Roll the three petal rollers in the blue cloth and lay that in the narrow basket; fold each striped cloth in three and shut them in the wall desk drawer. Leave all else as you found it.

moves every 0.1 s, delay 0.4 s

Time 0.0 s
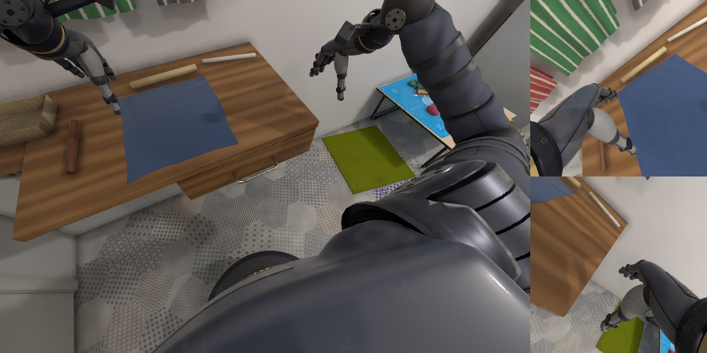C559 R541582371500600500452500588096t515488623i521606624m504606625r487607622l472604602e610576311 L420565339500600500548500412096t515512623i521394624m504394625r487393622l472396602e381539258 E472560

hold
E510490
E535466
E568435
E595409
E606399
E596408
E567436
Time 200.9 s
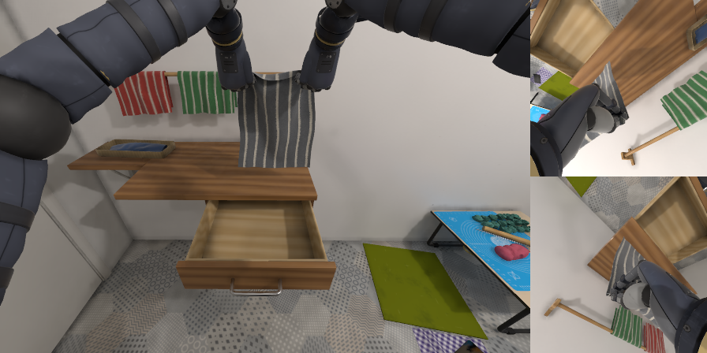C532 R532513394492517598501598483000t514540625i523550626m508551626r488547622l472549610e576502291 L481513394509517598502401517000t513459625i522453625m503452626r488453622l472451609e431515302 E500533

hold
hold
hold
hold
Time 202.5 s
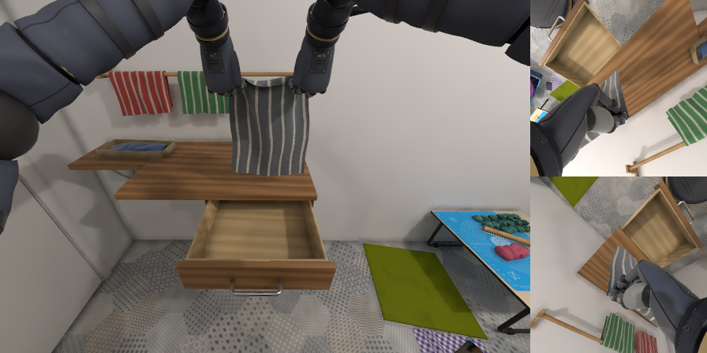C532 R526516381492529595502596471000t514540625i523550626m508551626r488547622l472549610e576499288 L475516381509529595503404529000t513459625i522453625m503452626r488453622l472451609e421515299 E500533

R494516491493500499500 L495517491492500501500
R496518493493500500500 L496518493493500501500
R497519495493500500500 L497519495493500501500e496505501
R498520496493500499500 L498519497494500500500e497504501
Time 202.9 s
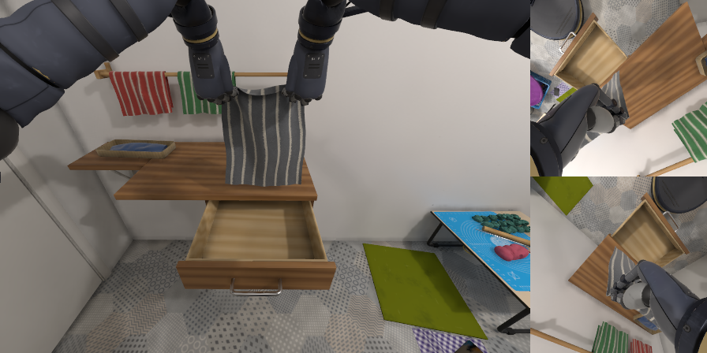C532 R522520374492538592503592462000t514540625i523550626m508551626r488547622l472549610e575498287 L471521374509538592503407538000t513459625i522453625m503452626r488453622l472451609e417516299 E500533

R498520497493500499500 L499520498494500500500
R498520498494500500500e498505505 L499520498494500501500
R499520499494500500500e498504505 L499520498493500501500
R500520498494500499500 L499519498493500500500
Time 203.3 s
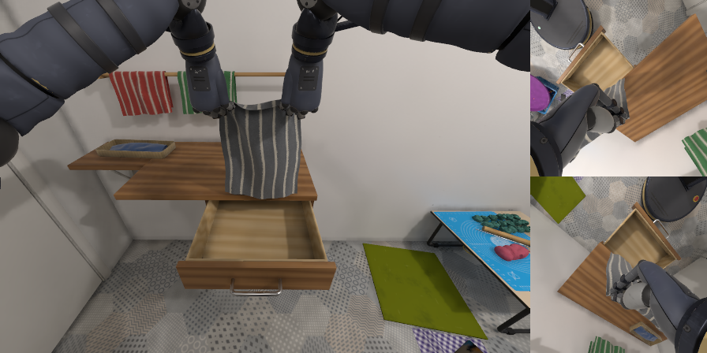C532 R521529371493547588504588453000t514540625i523550626m508551626r488547622l472549610e575501290 L470529371508547588505412547000t513459625i522453625m503452626r488453622l472451609e415519299 E500533

R499518498494500499500 L499518498494500500500
R499517499495500500500 L499517499495500501500
R499512499496500500500 L499513499496500501500
R500509499497500500500 L500509499497500500500
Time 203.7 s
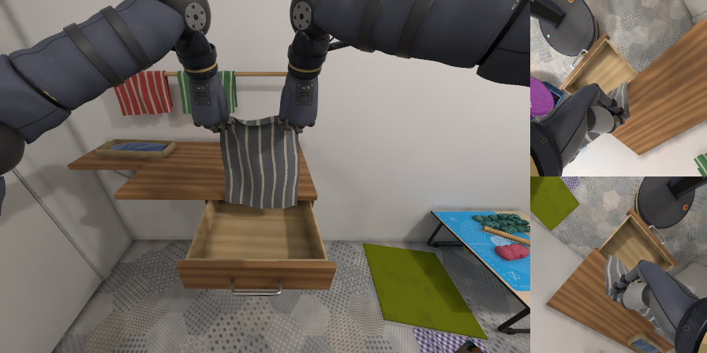C532 R520537370493554584504584446000t514540625i523550626m508551626r488547622l472549610e574502291 L469537371508554584505416554000t513459625i522453625m503452626r488453622l472451609e415521300 E500533

hold
L499501499
hold
hold
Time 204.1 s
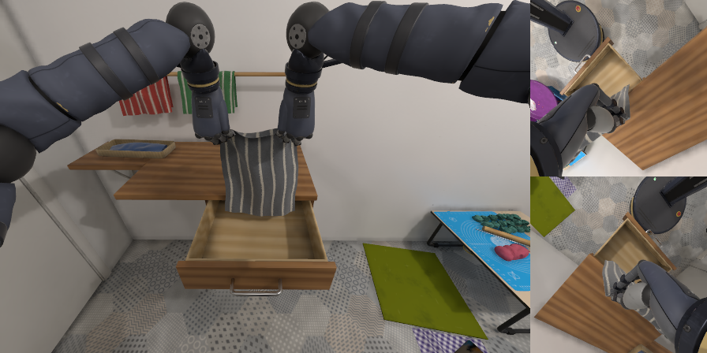C532 R519544370494561579505579439000t514540625i522550626m508551626r488547622l472549610e574505294 L469545370508561579506421561000t513459625i522453625m503452626r488453622l472451609e415525302 E500533

hold
hold
hold
hold
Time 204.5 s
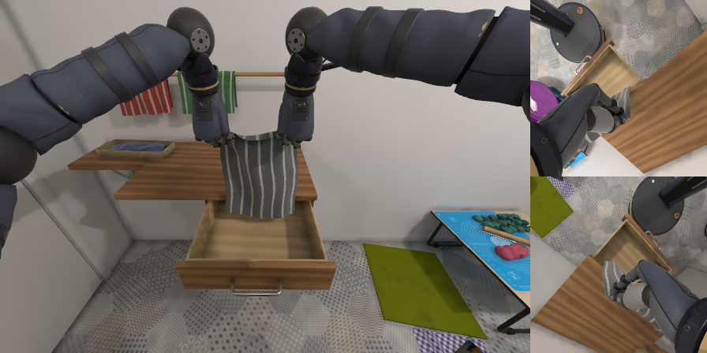C532 R519545370493561579505579439000t514540625i522550626m508551626r488547622l472549610e574506295 L469545370508561579506421561000t513459625i522453625m503452626r488453622l472451609e414525302 E500533

hold
hold
hold
hold
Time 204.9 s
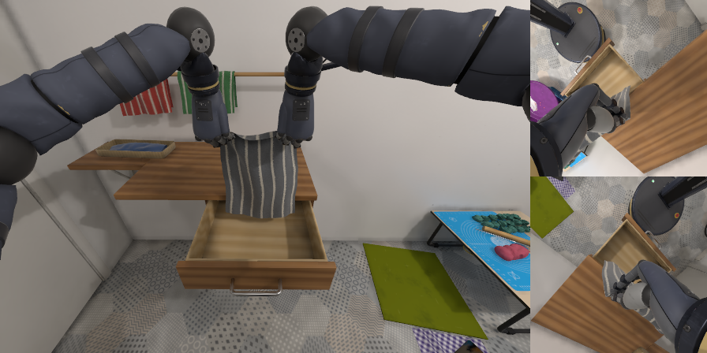C532 R519545370493561579505579439000t514540625i522550626m508551626r488547622l472549610e574506295 L469545370508561579506421561000t513459625i522453625m503452626r488453622l472451609e414525302 E500533

hold
hold
hold
hold
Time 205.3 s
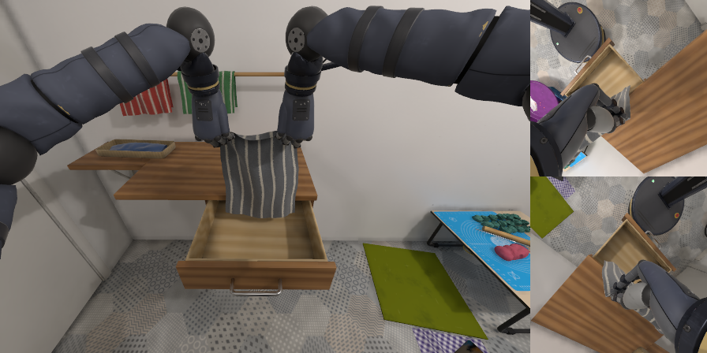C532 R520545370493561579505579439000t514540625i522550626m508551626r488547622l472549610e574506295 L469545370508561579506421561000t513459625i522453625m503452626r488453622l472451609e414525302 E500533

hold
hold
hold
hold
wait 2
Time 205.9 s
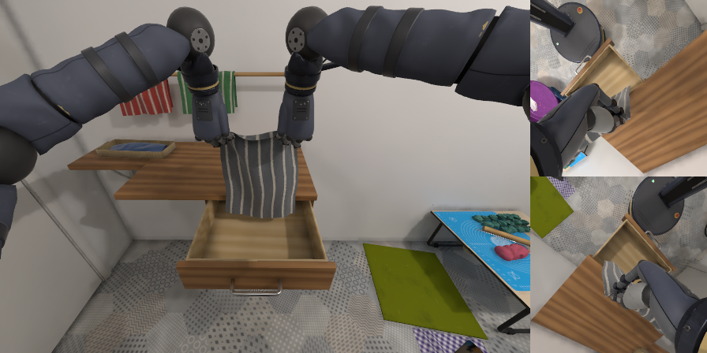C532 R519545370493561579505579439000t514540625i522550626m508551626r488547622l472549610e574506295 L469545370508561579506421561000t513459625i522453625m503452626r488453622l472451609e414525302 E500533

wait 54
R500503500 L500503500
R499507500499500500500 L500506500
R499511500 L499510501499500500500
R499513500499500500500e500502501 L499513501498500500500
R500514501499500500500 L500514501
R500513500498500500500 L500514500499500500500
R500513499 L500514499498500500500
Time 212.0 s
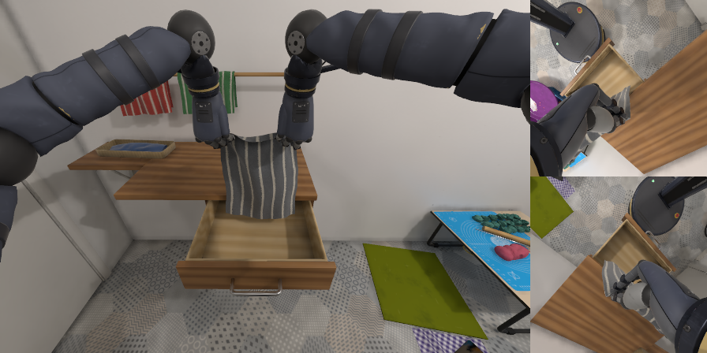C532 R519547370493562578505578438000t514540625i522550626m508551625r488547622l472549610e574507295 L469547370508561579506421561000t513459625i522453625m503452626r488453622l472451609e414526302 E500533

R499513497499500500500 L499513497
R500512495 L499511494
R500511492 L499511491e493501498
R500510490 L500510490
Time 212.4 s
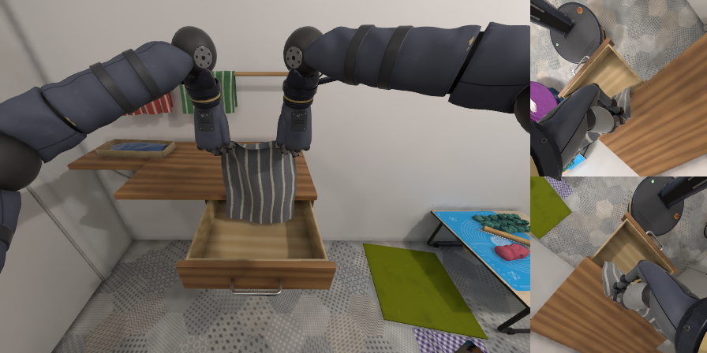C532 R519553370493564577505577437000t514540625i522550626m508551625r488547622l472549610e574508296 L468553370507563577506422563000t513459625i522453625m503452626r488453622l472451609e413529303 E500533

R500509489 L500508489
R500508489499500500500 L500509489499500500500
R500508489e503497496 L500509489
R500508488499500500500 L500508489499500500500
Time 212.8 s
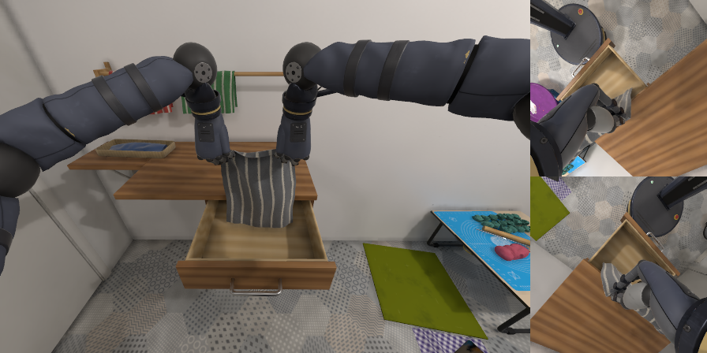C532 R519558367493564577505577436000t514540625i522550626m508551625r488547622l472549610e577509296 L468558367507564577506423564000t513459625i522453625m503452626r488453622l472451609e410531302 E500533

R500508488499500500500 L500507489499500500500
R500508489499500500500 L500508489
R500509489 L500509489499500500500
R500509489499500500500 L500509489
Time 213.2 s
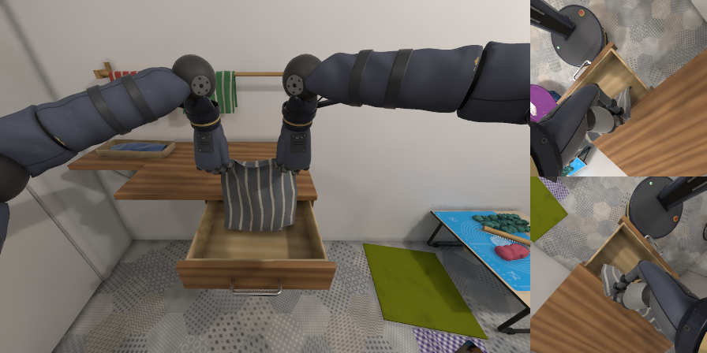C532 R519562363493564576505577436000t514540625i522550626m508551625r488547622l472549610e579508295 L468562363507564576506423564000t513459625i522453625m503452626r488453622l472451609e407532302 E500533

R500509489 L500509489499500500500
R500509489499500500500 L500509489
R500509490 L500509490499500501500
R500509490 L500509490
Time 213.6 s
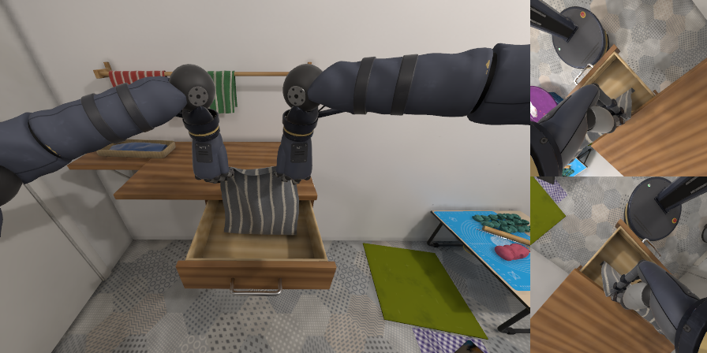C532 R519565358494565576505576435000t514540625i522550626m508551625r488547622l472549610e581508294 L468565358507565576506424565000t513459625i522453625m503452626r488453622l472451609e405533301 E500533

R500509489e502497497 L500509489499500500500
R500509489 L500509489
R500509489499500500500 L500509489
R500509489 L500510490
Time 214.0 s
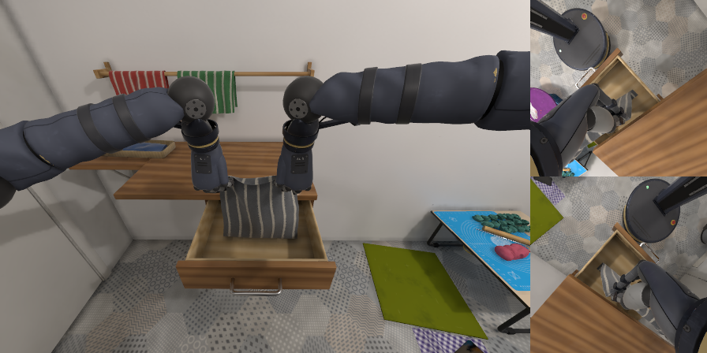C532 R519570353494566575505575434000t514540625i522550626m508551625r488547622l472549610e583509294 L468570353507566575507425565000t513459625i522453625m503452626r488453622l472451609e402536300 E500533

R500509490 L500509490
R500509490 L500509489499500500500
R500509489 L500509489e495500497
R500508490 L500508490
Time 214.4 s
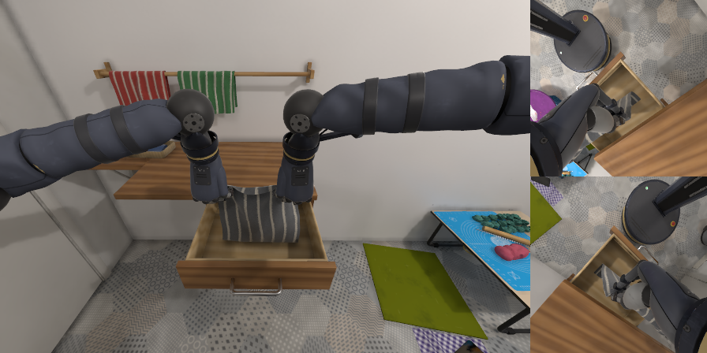C532 R519574348494566575506575434000t514540625i522550626m508551625r488547622l472549610e584508293 L468574349507566575506425566000t513459625i522453625m503452626r488453622l472451609e400538299 E500533

R500507492 L500507492
R500506493499500500500 L500506494
R500504495 L500504495
R500502497 L500502497
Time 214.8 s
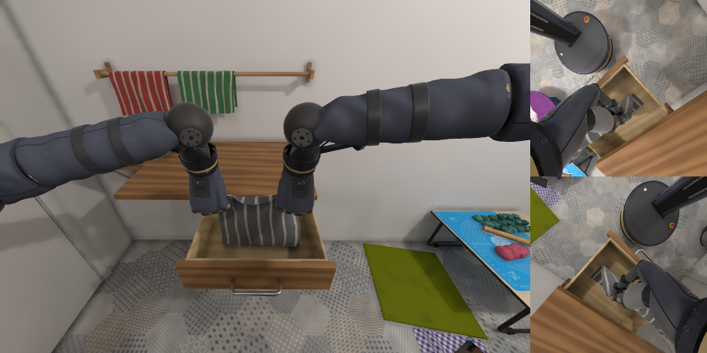C532 R519578344494566574505575434000t514540625i522550626m508551625r488547622l472549610e585508293 L468578344507567574506425566000t513459625i522453625m503452626r488453622l472451609e398538298 E500533

hold
hold
hold
hold
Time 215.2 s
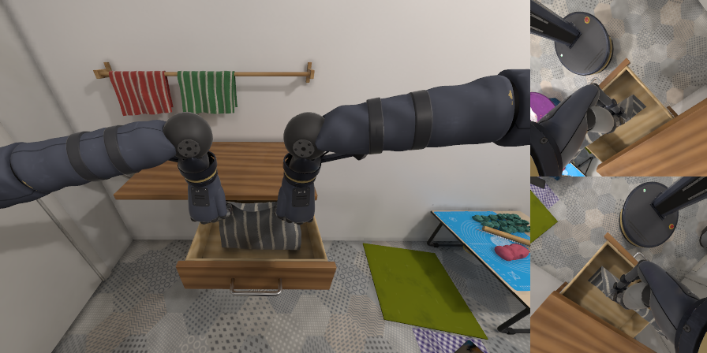C532 R519580341494567574505574433000t514540625i522550626m508551625r488547622l472549610e586509293 L468580341507567574506425566000t513459625i522453625m503452626r488453622l472451609e397539298 E500533

L500500500
hold
R500501499 L500501499
R500504497 L500504497499500500500
R501508496499500500500 L500508496
R501512496e498501501 L501512495499500500500
R501513499499500500500 L501513498499500500500
R500511504499500499500 L500511505499500500500
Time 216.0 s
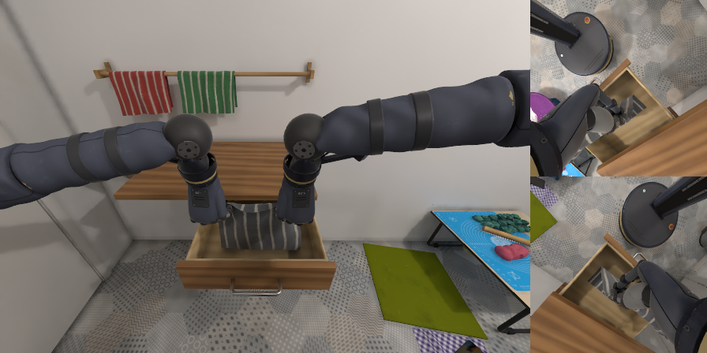C532 R519580341494567574505574433000t514540625i522550626m508551625r488547622l472549610e586509293 L468580341507567574506425566000t513459625i522453625m503452626r488453622l472451609e397539298 E500533

R500511510499500500500 L501510510498500500500
R500511512499500500500 L501511512
R501511512499500500500 L501511513
R501510512499500500500 L500510512
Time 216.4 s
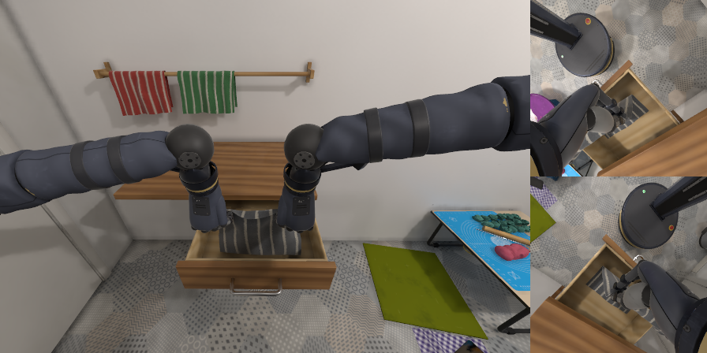C532 R519585340494568573506573432000t514540625i522550626m508551625r488547622l472549610e585510294 L468585340507568573506427568000t513459625i522453625m503452626r488453622l472451609e397542298 E500533

R500510512499500500500 L499510512499500500500
R500510512499500500500 L500510512
R500510512 L501510512499500500500
R500510512499500500500e494505506 L501510512
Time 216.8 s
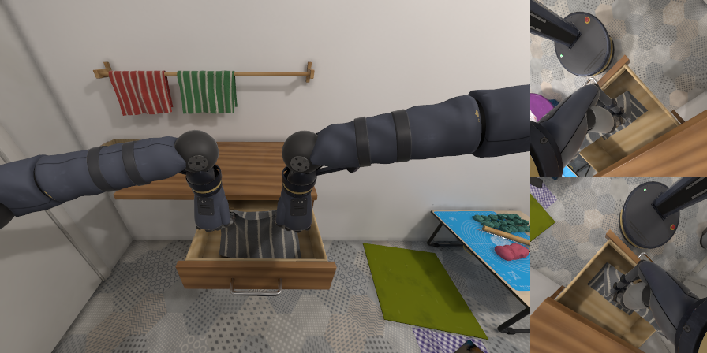C532 R519590345494569572506572431000t514540625i522550626m508551625r488547622l472549610e584514297 L469590345507569572507428569000t513459625i522453625m503452626r488453622l472451609e399545300 E500533

R500510512 L500510512
R500509512 L499509512499500500500
R500509512 L500509512
R501509513 L501509512
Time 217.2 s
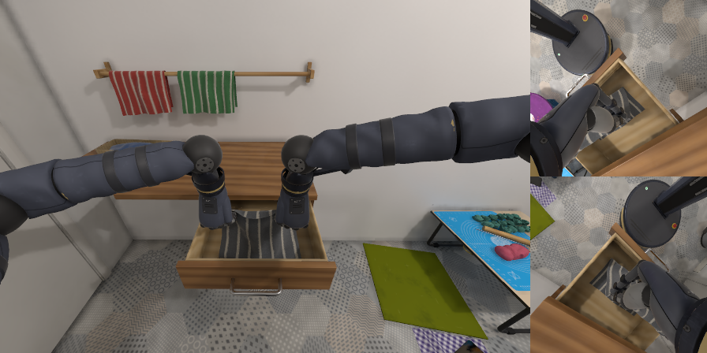C532 R519595350494570571506571430000t514540625i522550626m508551625r488547622l472549610e582517300 L469595351507570571506429570000t513459625i522453625m503452626r488453622l472451609e401547302 E500533

R501509513 L500510513
R500510512499500500500 L500509513
R499510512 L500509512
R500509513 L501509512
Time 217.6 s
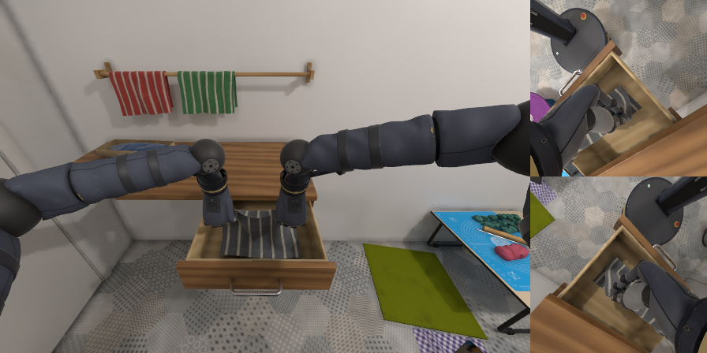C532 R519599356494571570506571430000t514540625i522550626m508551625r488547622l472549610e580521303 L469599356507571570507430571000t513459625i522453625m503452626r488453622l472451609e403549303 E500533

R500509513 L500509513e507502504
R500509512 L500509513499500500500e509501505
R500509512 L500509512
R501508511 L500509510
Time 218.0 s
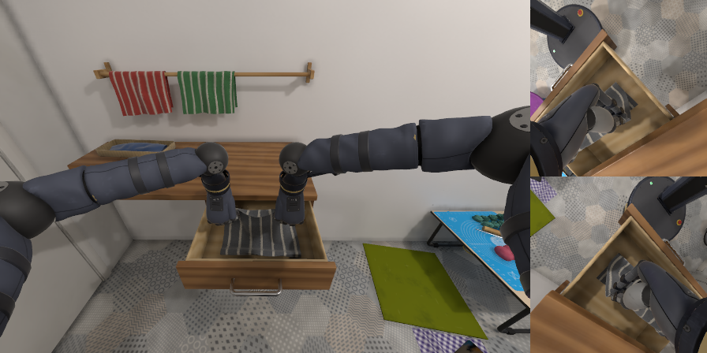C532 R519603361494571570506570429000t514540625i522550626m508551625r488547622l472549610e578525305 L469603361507571570507430571000t513459625i522453625m503452626r488453622l472451609e405551304 E500533

R500507509 L500507509
R500505507e494503502 L500505507
R500503504 L500503504
R500500502500500500500
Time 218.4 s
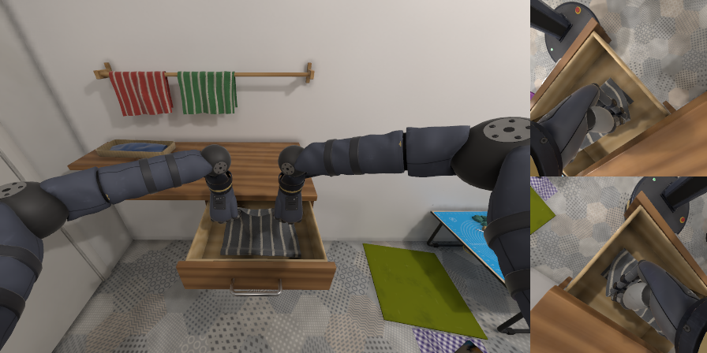C532 R519608367494571570506570429000t514540625i522550626m508551625r488547622l472549610e576530308 L469608367507572569507430571000t513459625i522453625m503452626r488453622l472451609e408553306 E500533

R500500500499500500500
hold
L500500500
hold
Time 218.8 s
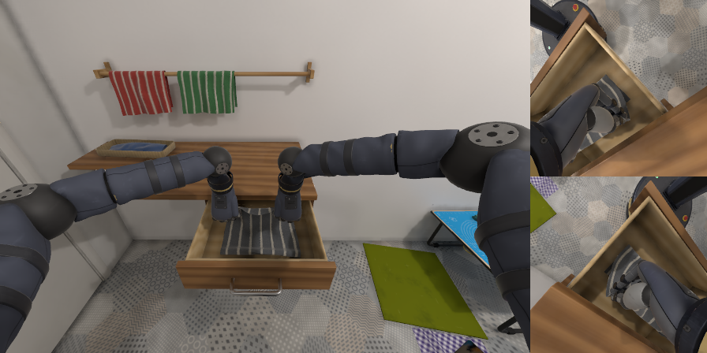C532 R519609369494571570506570429000t514540625i522550626m508551625r488547622l472549610e574530308 L469609370507572569507430571000t513459625i522453625m503452626r488453622l472451609e409554307 E500533

R500502498499500500500 L500502499498500500500
R500505496498500500500 L501505497497500501500
R500507494497501500500 L501508495497500501500
R500508493496501499500 L500509493496501500500
R500509491496500499500 L499509492496501500500
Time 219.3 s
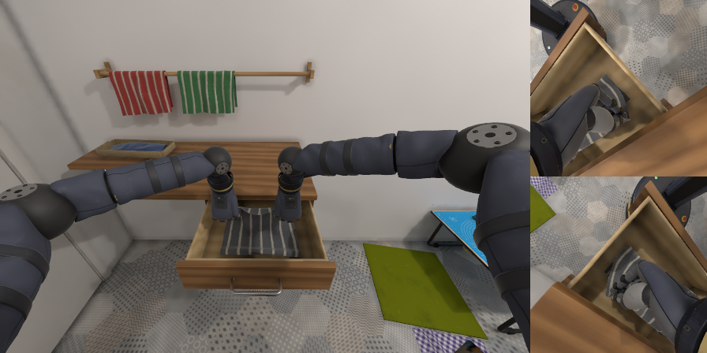C532 R519609369494572569506569428000t514540625i522550626m508551625r488547622l472549610e574530308 L469609370507572569507430571000t513459625i522453625m503452626r488453622l472451609e410554307 E500533

R500509490496500500500 L500508491496500500500
R501508490496501500500 L500508490496500501500
R501507490496501500500 L500507490496500501500
R500507490496500500500 L500508490496500500500
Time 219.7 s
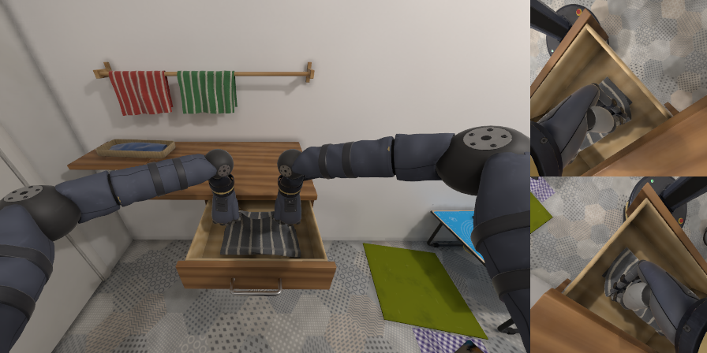C532 R519612367495575566506566425000t514540625i522550626m508551625r488547622l472549610e574532309 L469612367507575566508434575000t513459625i522453625m503452626r488453622l472451609e410555307 E500533

R500508490496500500500 L500508490496500500500
R500508489496500500500e498500501 L500507490496500501500
R500507489496500500500e498500501 L501507490496500501500
R500506489497500500500 L501506489496500500500
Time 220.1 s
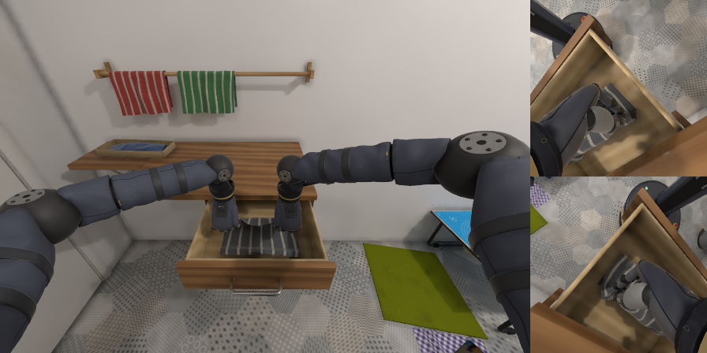C532 R520616363496578562505562422000t514540625i522550626m508551625r488547622l472549610e574533309 L469616363506579562508438578000t513459625i522453625m503452626r488453622l472451609e410557307 E500533

R500506489497501499500 L500506489497500500500
R500506489496500499500 L500506489497500500500
R500506488496500500500 L500506489496501500500e498500499
R501505489497500500500 L500505490496501501500
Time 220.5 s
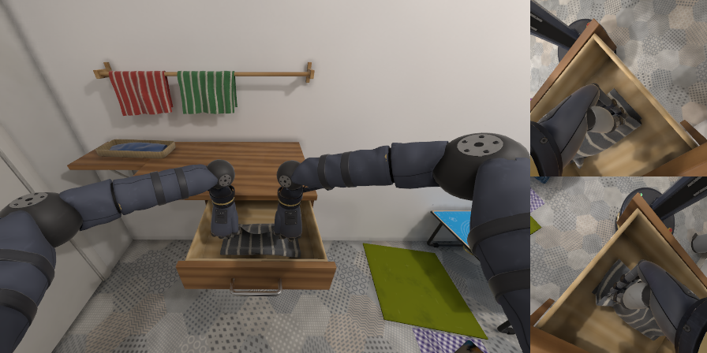C532 R520620357496582557505557418000t514540625i522550626m508551625r488547622l472549610e575535310 L469620358506582556509443582000t513459625i522453625m503452626r488453622l472451609e409559307 E500533

R501504491497500500500 L501504491497500501500
R500504493 L501504493
R499503495498500500500 L500503495499500500500
R500501497 L500501497499500500500
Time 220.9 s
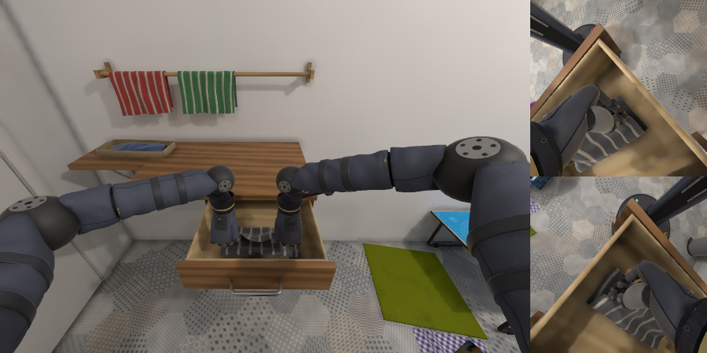C532 R520622352497585553505553415000t514540625i522550626m508551625r488547622l472549610e576536310 L469622353506585552509448585000t513459625i522453625m503452626r488453622l472451609e408559306 E500533

L500500499
hold
R500500500
hold
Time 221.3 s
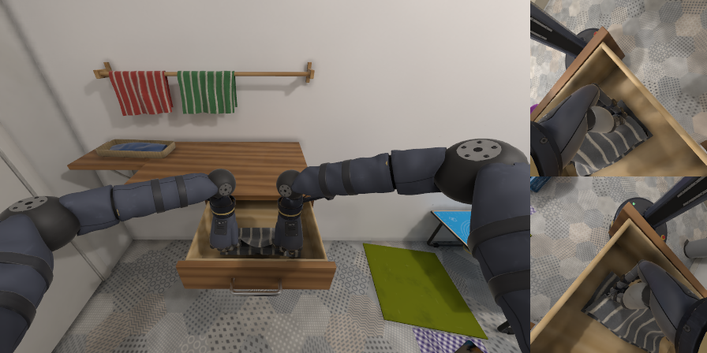C532 R520624350497586550506550414000t514540625i522550626m508551625r488547622l472549610e576536310 L469624351505586550510449586000t513459625i522453625m503452626r488453622l472451609e408560306 E500533

R502501499 L499500500
R504501499 L499501499
R506501499 L498501499
R505501499 L498501499
R503500499
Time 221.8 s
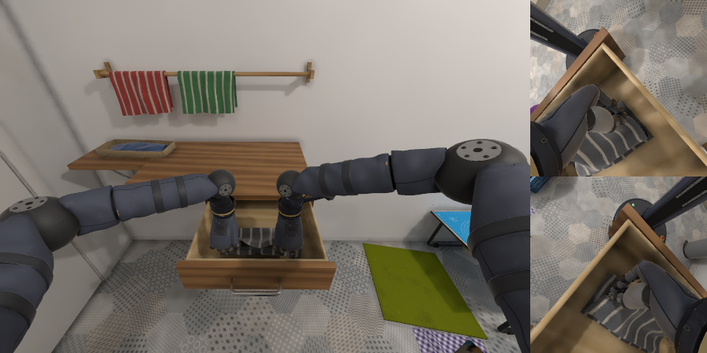C532 R520624349497587550506550414000t514540625i522550626m508551625r488547622l472549610e576536310 L469624351505587550510450586000t513459625i522453625m503452626r488453622l472451609e408560306 E500533

hold
hold
hold
Rt505534483i497483492m497491495r499502500l500502500 Lt506468484i497514493m502508495r500497500l499498501
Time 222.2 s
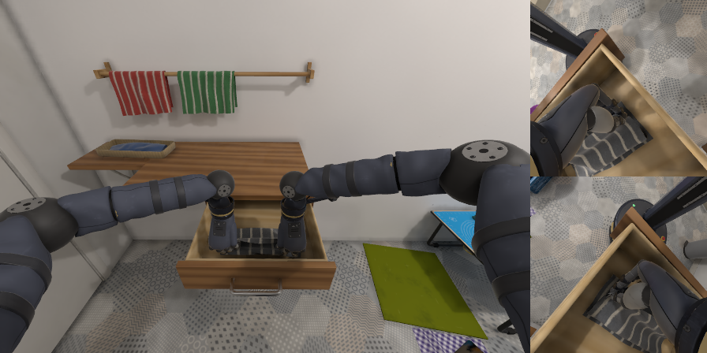C532 R522624349497587550506550414000t514540625i522550626m508551625r488547622l472549610e578537309 L469624350505587550510450586000t513459625i522453625m503452626r488453622l472451609e408560306 E500533

Rt503513494i499502500m496503499r500508500l498511501 L500499499t504489494i499497500m501494499r499489501l498490501
Rt501489499i500518501m497519501r498526502l499524501 Lt502514500i501480501m500477502r499481501l499478501
Rt502479499i500521500m498520500r499527501l500524500 Lt501523500i500475500m499476500r500480500l500477500
Rt501475500i499519499r501517499l502515499 Lt502526501i498477499m499482499r501487499l502486499
Rt500487500m499509499l502507498 Lt500513501i498489500m500493499r501491499l502493499
